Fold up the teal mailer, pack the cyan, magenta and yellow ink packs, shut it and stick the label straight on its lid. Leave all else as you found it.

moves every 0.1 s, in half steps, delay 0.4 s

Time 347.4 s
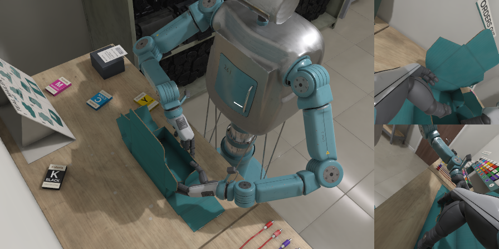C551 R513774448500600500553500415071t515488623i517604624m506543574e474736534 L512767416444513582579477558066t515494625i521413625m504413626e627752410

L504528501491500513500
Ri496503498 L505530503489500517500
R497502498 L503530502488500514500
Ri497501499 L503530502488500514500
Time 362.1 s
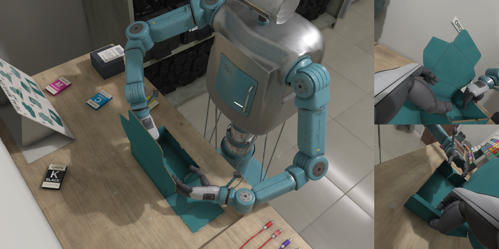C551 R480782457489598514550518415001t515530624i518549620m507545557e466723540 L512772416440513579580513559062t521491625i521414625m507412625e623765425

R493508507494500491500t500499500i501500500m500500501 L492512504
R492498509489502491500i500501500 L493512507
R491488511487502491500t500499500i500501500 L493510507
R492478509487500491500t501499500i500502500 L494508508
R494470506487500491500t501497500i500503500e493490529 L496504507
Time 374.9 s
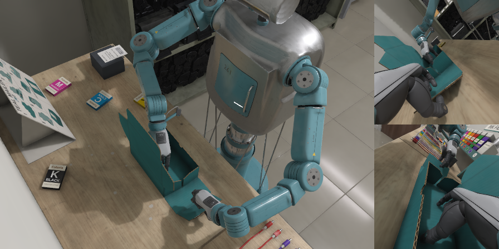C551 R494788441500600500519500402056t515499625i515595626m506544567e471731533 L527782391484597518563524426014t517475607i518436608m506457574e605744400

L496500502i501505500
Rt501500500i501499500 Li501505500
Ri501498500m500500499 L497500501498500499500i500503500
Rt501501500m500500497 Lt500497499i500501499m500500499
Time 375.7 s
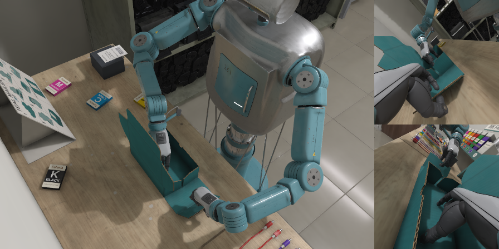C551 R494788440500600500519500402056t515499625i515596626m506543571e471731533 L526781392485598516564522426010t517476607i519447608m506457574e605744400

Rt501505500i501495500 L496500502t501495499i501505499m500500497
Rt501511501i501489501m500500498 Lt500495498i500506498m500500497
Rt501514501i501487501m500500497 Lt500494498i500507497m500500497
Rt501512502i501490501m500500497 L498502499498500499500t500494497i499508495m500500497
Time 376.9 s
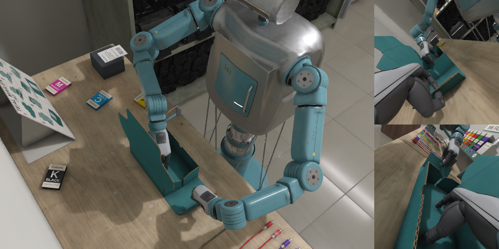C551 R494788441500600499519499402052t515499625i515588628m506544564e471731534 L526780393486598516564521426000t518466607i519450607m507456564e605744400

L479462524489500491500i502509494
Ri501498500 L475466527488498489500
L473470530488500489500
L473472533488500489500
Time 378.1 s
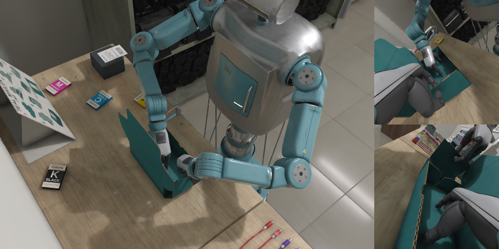C551 R494788441500600499519499402052t515499625i515588628m506545563e471731534 L516763407503600496565494425000t518465606i520451608m507455563e593736397

Lt500497499i501507496
Lt501505508i499495509m500500501
Lt498521517i495470519m500501505
Lt498537517i497450516m500500507
Lt497535509i497454505m500499507
Lt500524500i499476497m500500506
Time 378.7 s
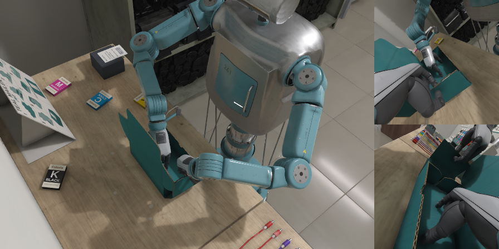C551 R494788441500600499519499402052t515499625i515588628m506545563e471731534 L516763407503600496565495424000t518465607i520452608m507455563e593736397

Lt500511498i499490497m500501504
Lt500506498
Lt499503499
hold
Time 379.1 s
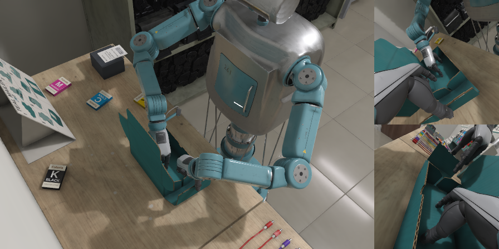C551 R494788441500600499519499402052t515499625i515588628m506545563e471731534 L516763407503600496565495424062t515504625i516400626m507455571e593736397

hold
hold
hold
hold
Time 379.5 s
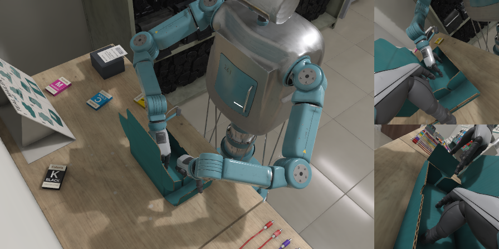C551 R494788441500600499519499402052t515499625i515588628m506545563e471731534 L516763407503600496565495424071t516512623i515396624m507457574e593736397

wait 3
L506470492507500504500t500495502i500502501
L514442483512500511500t500488502i500508501
L527448467519500515500t500484501i500512501
Rt501508501i500499500 L536476454522500517500t500487500i500512500
L544500441526500522500t500490500i500511500
L549514434528498523500t500498500i500501500
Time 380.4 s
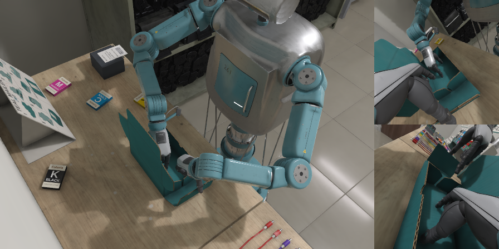C551 R494788441500600499519499402052t515499625i515588628m506545563e471731534 L516761406502600497565497424070t515512623i515396624m507457574e594736397

L548524436528498523500t500487500i500511500m500500499
L543528442525496524500t500497500i500502500m500500501
L537530452525492524500t500497500i500504500
L530534462523488523500t500491499i500510499m500500499
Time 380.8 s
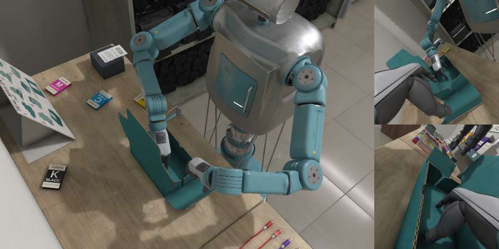C551 R494788441500600499519499402052t515499625i515588628m506545563e471731534 L523754398489599513564517425045t515495624i515412625m507457574e602735395

L521538476523486523500t501478497i502522497m500500497
L516540484522484522500t500499500i500501500m499500500
L512542489522480522500t499510501i499490501m500500502
L511540491520480521500t499513501i499487501m500500502
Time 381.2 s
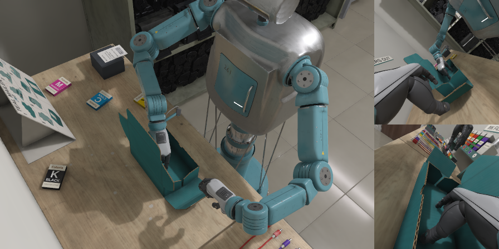C551 R494788441500600499519499402052t515499625i515588628m506545563e471731534 L532758387471591530561542433037t515488625i515417626m507457574e611739397

L506528494513488513500
L499512497
hold
hold
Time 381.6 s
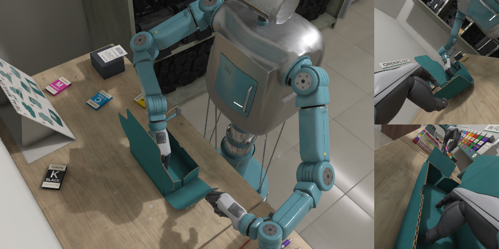C551 R494788441500600499519499402052t515499625i515588628m506545563e471731534 L536766384452578540559562449027t515482624i515424625m506457574e616746402

hold
L496528499502500501500
L492550502504502505500
L483540515506504506500
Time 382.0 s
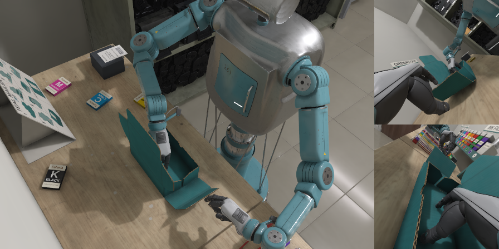C551 R494788441500600499519499402052t515499625i515588628m506545563e471731534 L536769383445573541558569456035t515488624i515418625m506457574e617749405

L474510528506504506500
L468494537504504505500
L466490540504506505500e496512509
L465488542504506505500e494510508
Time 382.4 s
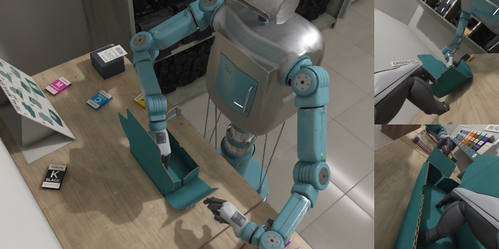C551 R494788441500600499519499402052t515499625i515588628m506545563e471731534 L535775384444571543556571457035t515488624i515418625m506457574e615750405

L464488539506506506500
L464492539
L463496538i500499500
L461500537502500501500
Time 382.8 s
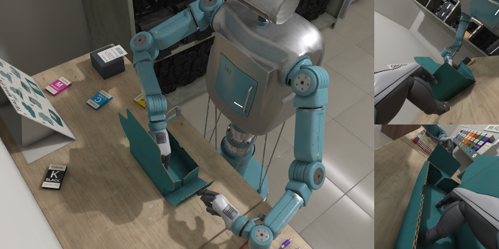C551 R494788441500600499519499402052t515499625i515588628m506545563e471731534 L529773392443567547551574457035t515488624i515419625m506457574e613753408

L459500535502498501500
L461500534
L462502532499498497500
L468500529
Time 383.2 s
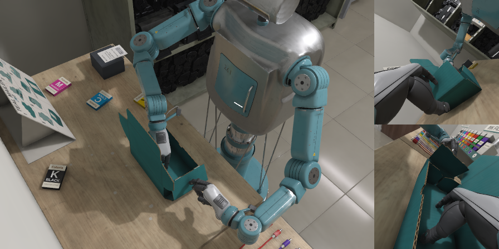C551 R494788441500600499519499402052t514499625i515588628m506545563e471731534 L522771400442565550549576457036t515488624i515418625m506457574e610756410

L474498528498498496500
L478498526498500496500
L479498524497500498500i500501500
L486498514
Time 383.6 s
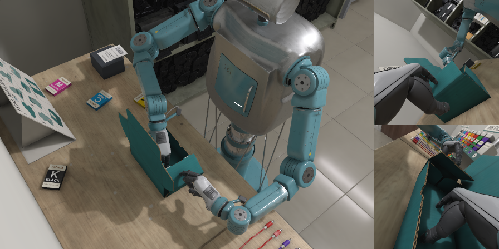C551 R494788441500600499519499402052t515499625i515588628m506545563e471731534 L514771408442565549549576458036t515488624i515418625m506457574e607758413

hold
hold
hold
hold
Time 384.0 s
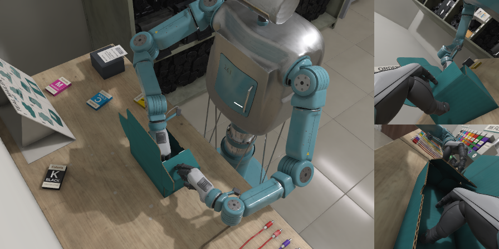C551 R494788441500600499519499402052t515499625i515588628m506545563e471731534 L510770413443566548551575457036t515488624i515418625m506457574e606760415

hold
L497504498
hold
L498504499499500497500
hold
Li500501501
L497502498500500500500
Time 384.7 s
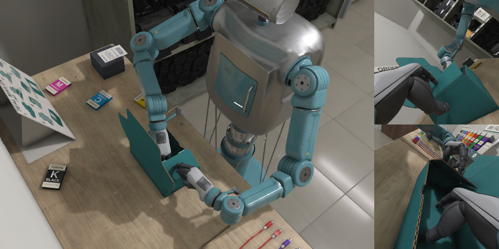C551 R494788441500600499519499402052t515499625i515588628m506545563e471731534 L510770413443566548551575457036t515488624i515418625m506457574e606760415

L496502499t500495500i500505500
L494500501498500499500i500507499
L495498504498502496500i500504499
L496498502496502495500t500496500i500505500
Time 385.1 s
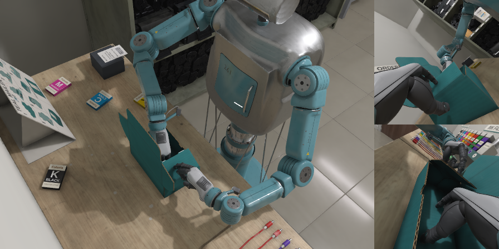C551 R494788441500600499519499402052t515499625i515588628m506545563e471731534 L510770413443567548551574457036t515488624i515417626m506457574e606760415

L496500502496502495500i501504500
L493500503t501485498i502516498m500500498
L493500503493502493500t502473493i503528493m500500497
L493502503486504486500t502475493i503525493m500500497
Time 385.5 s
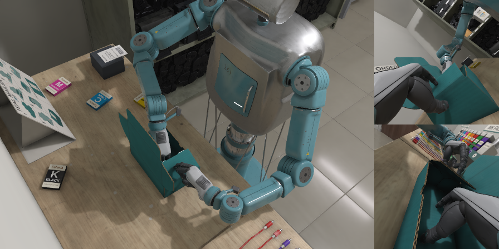C551 R494788441500600499519499402052t515499625i515588628m506545563e471731534 L510770414444568547552573456030t515484624i515421625m506457574e606759415

L491502506482506481500t502483496i502512497m500500497
L489506509481508478500t502495499i500496502m500500497e490474472
L489506512481508478500t501502501i498490503m500500497
L489510512480508479500t501503501i498489503m500500497
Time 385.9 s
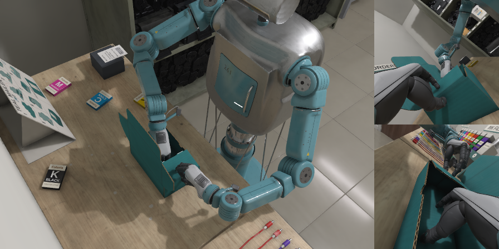C551 R494788441500600499519499402052t514499625i515588628m506545563e471731534 L510770414448573545555568452010t515473623i516440622m506457572e606758414

L491510511480508479500t501503501
L492512509481508478500t502502501m500499500
L492512509481506478500t501501500i500498500m500500502
L490512508480506479500m500500503
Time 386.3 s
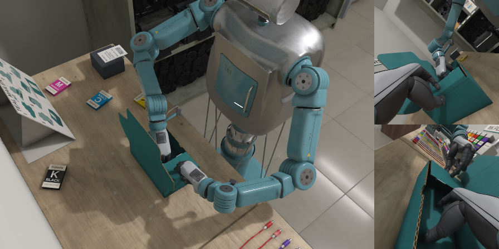C551 R494788441500600499519499402053t514499625i515588628m506545563e471731534 L509770415462585536561552440011t514473623i516436624m506457568e604753408

L493510507477504480500i500499501m500500503
L493510507477504480500
L494512506478504478500m500500502
L494512506480504479500t500499500
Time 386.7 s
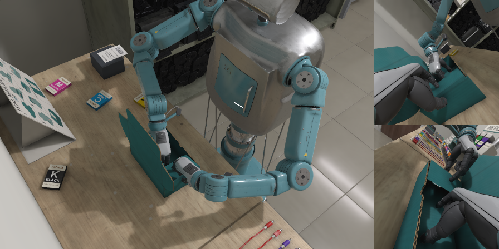C551 R494788441500600499519499402052t514499625i515588628m506545563e471731534 L509772416477594524565534431019t515477624i515431625m506456568e600749404

L495510504484504484500m500500502
L496508502491502492500
hold
hold
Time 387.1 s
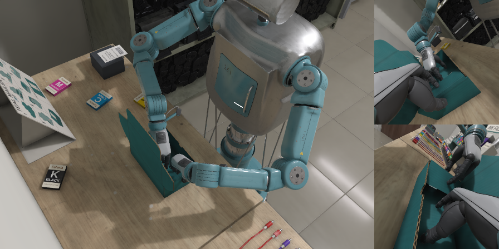C551 R494788441500600499519499402052t514499625i515588628m506545563e471731534 L508773417491599509566513426020t515478624i515430626m507457571e594745402

hold
L499506497502500501500t501495500i501504499
L502510497503500502500t501492499i501507498m500500498
L503512495505500503500m500500497
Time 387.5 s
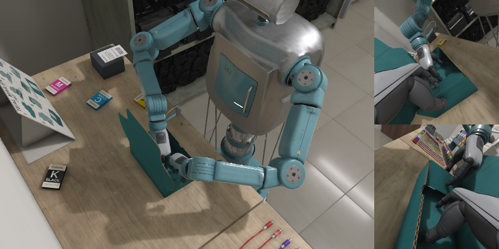C551 R494788441500600499519499402052t514499625i515588628m506545563e471731534 L508774417496600504565505425020t515479624i515430626m507457572e591743402

L505510496m500500497
L503508495503502502500t500494499i500506499m500500497
L502508497t501494499i501506499m500500497
L502508497504500501500t501493499i501507499m500500497
L502506494t501492498i501508498m500500497
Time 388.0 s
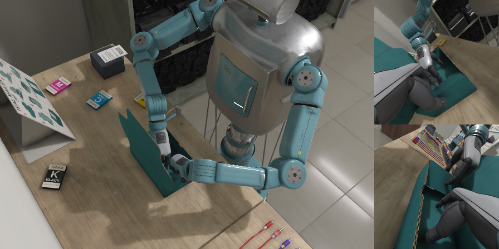C551 R494788441500600499519499402052t514499625i515588628m506545563e471731534 L509775416495600505565507425016t515476624i516432625m507456571e593744402

L502506494t501492498m500500497
L502506494502500501500t501492499m500499498
L502506494503500502500t501495500i500505499m500499498
L502506494i501506499
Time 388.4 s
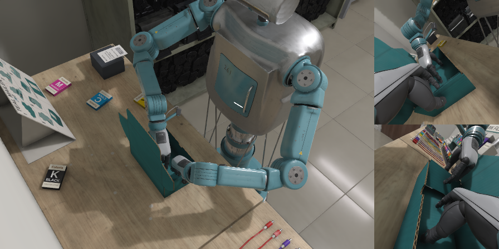C551 R494788441500600499519499402052t514499625i515588628m506545563e471731534 L509776416493600507565510425013t514473624i516435624m507456567e594744402

L502506494502500501500t501496499i501507498
L503506492502500501500t501495499i501509498
L503506492502500501500i501510498
L501506491502500501500
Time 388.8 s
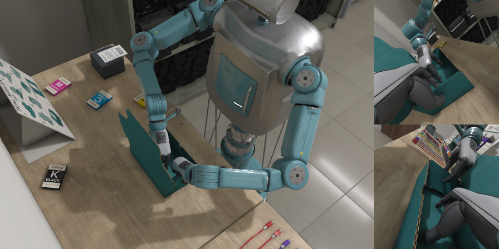C551 R494788441500600499519499402052t514499625i515588628m506545563e471731534 L510776415492599509565512425009t514470623i516436624m507456564e595745402

hold
Lt500498500i501509498
hold
L502506494i502510497
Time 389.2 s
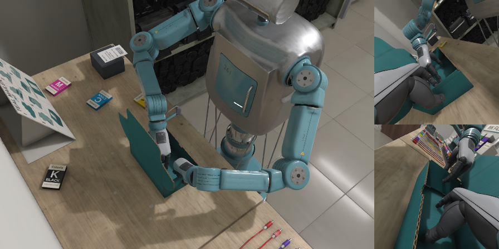C551 R494788441500600499519499402052t515500625i515589628m506545563e471731534 L511777415491599510564513425006t515467623i515436625m507455563e596745402

hold
L500510493500498500500t501492497i503518493m500500501
L499516494502498501500t502483494i504526489
L502520494503500502500t502483494i504526489
L501526496t501482493i503527488
L501530498m500500499
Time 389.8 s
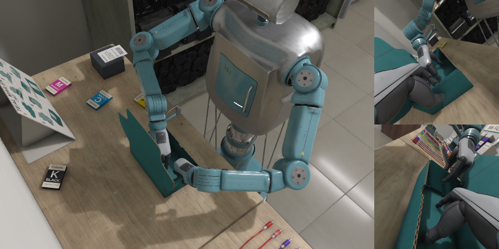C551 R494788441500600499519499402052t515500625i515589628m506545563e471731534 L511777415491599511564514425005t515466623i516436625m507455563e596745402

L500534500498500496500t501483494
L499536502494500491500t503480492i503523490
L498536499489500488500
L498536499487500487500
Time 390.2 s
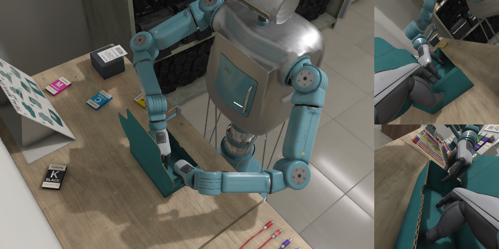C551 R494788441500600499519499402052t514500625i515589628m506545563e471731534 L510778414488599512564517425001t516463622i518439624m507455564e596746403

L497536501487500487500
L497536501490500486500
L499536502490500486500
L499536502492500487500i503517493
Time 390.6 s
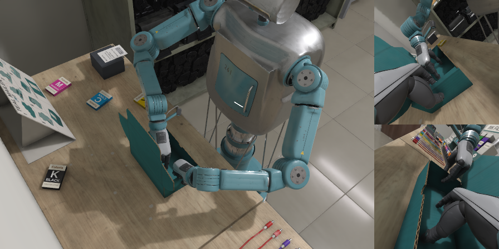C551 R494788441499600499519499402052t514500625i515589628m506545563e471731534 L510778414492599507565510425000t515464622i516442623m507455561e595745403

hold
hold
hold
L500534500501500496500t503481492i503514494m500500503
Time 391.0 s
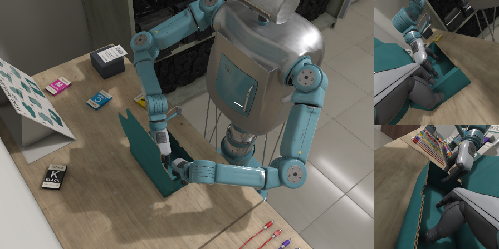C551 R494788441499600499519499402052t514500625i515589628m506545563e471731534 L510779414499600498565499424000t515464622i517446622m507455559e593744402

L500536500500500493500t502483493i502512495
L500538500498500492500t502484494i501511495
L500540500498500492500t502485495i500510496
L500540500497500491500t502485495i501508497
L501540498495500489500t502485495
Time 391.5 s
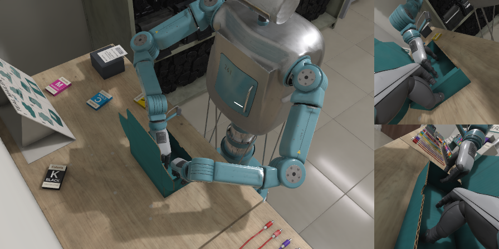C551 R494788441499600499519499402052t514500625i515589628m506545563e471731534 L510779414500600496566497425000t515464622i518446622m507455559e592743402

L501540498495500489500
L501538498497500491500t502485495i501507497
L501540498497500491500
L501540498495500489500
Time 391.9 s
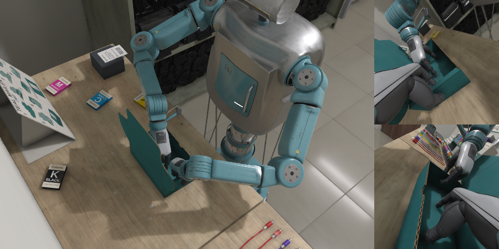C551 R494788441499600499519499402052t514500625i515589628m506545563e471731534 L510780415504600493565492425000t515466623i517447622m507455558e590743402

L501540498495500489500
L504540498497500491500
Rt501506501i501498500 L504538498i501505499
hold
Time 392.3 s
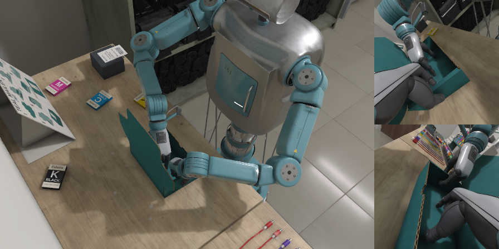C551 R494788441499600499519499402052t514500625i515589628m506545563e471731534 L510781415508599488565486425000t515467623i517448621m507455557e588742403

hold
hold
Rt502508501i501497500 L506524494507500500500t502488496i501504498m500500504
L507514493511500502500t500496499i500501499m500500502
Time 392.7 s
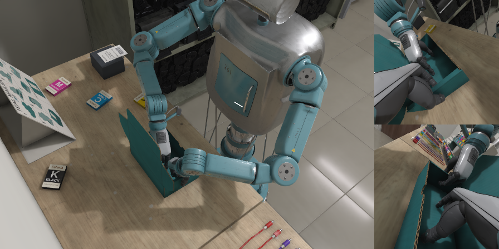C551 R494788441499600500519500402052t514500625i515589628m506545563e471731534 L509782415511598484564481426001t515468623i517449621m507455557e586742403

L507504493513500506500t500501500i500499500m500500501
L508494491513498506500t500501500i500499500
L509484489513498509500t501501500i500498500m500501499
L507474490513498509500t500502500i500499500
L507448486517498514500t500506500i499494501m500501504
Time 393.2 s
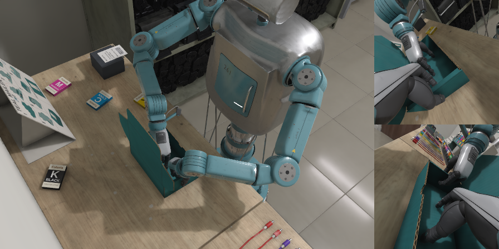C551 R494788441500600499519500402052t515500626i515589628m506545563e471731533 L510781415509599487564485425003t514469623i517448622m507455558e587742403

Ri500497500 L510428478521498519500t501511501i499484502m500502510
L514432468523496523500t501515501i499476501
L517450463525494524500t500518501i499472500m499500510
Rt501509501 L518472459524490526500t500516500i499483500m499499507
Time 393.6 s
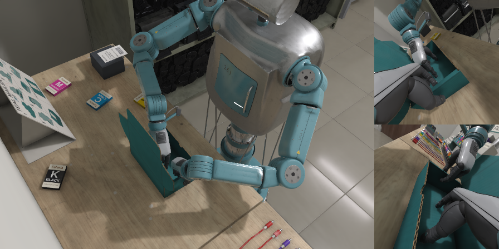C551 R494788441500600499519499402052t515499625i515588628m506545563e471731534 L511777414503600496566495425007t514471623i517442623m507456557e591743402

L518488452524488526500i500494500m499499506
L520500448524486526500
L521504447524486528500
L522506450524486528500
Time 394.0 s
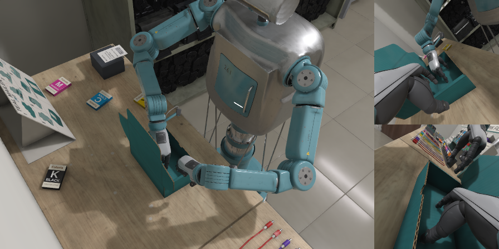C551 R494788441500600499519499402052t515499625i515588628m506545563e471731534 L514764408486598512567518428039t515489625i515412625m506457570e598741399

L520506448524486526500
L514508450522486524500
L507508450521488523500
L493506450517488521500
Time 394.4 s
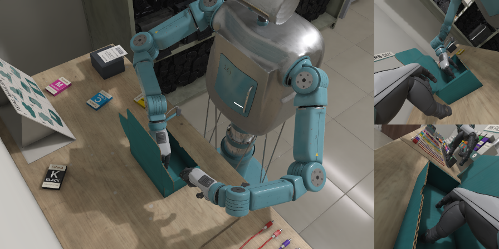C551 R494788441500600499519499402052t514499625i515588628m506545563e471731534 L518763399465590527567544440048t515496624i515410625m506457574e608745401

L476504453513488516500
L457504464511490509500
L444504479506494506500
L442504504
